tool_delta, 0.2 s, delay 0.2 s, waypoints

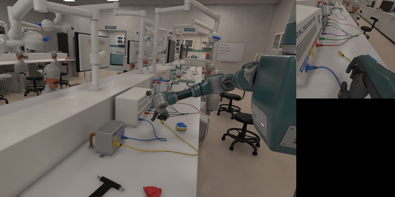R 72 435 1053, -34 89 29, 65 0 76, 14, tips 17 27 106, 17 68 108, 6 43 74, -10 40 66, -21 39 59. Base. Camera 1385, 2 27 96, 100 -6 0

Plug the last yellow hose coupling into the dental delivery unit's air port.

R503593524495499508501t500500500i500501500m500500500r500500500l500499500 B500500500
